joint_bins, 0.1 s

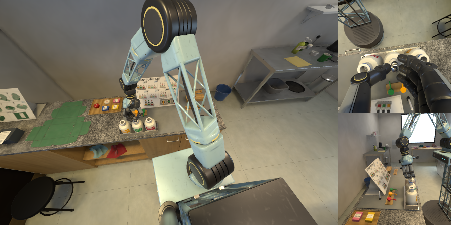R joints -14 34 17 111 5 44 -46, 538 319 214, -24 12 -96, 33 94 4, 18, tips 0 -21 176, 30 15 177, 0 20 178, -30 17 177. Torso joints 658. Base. Camera 11 185 940, 56 -15 -81, -26 -97 0

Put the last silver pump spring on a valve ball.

128 129 128 128 128 127 128 5 128 128 128 128 128 128 128 128 128 128 128 128 128 128 128 128
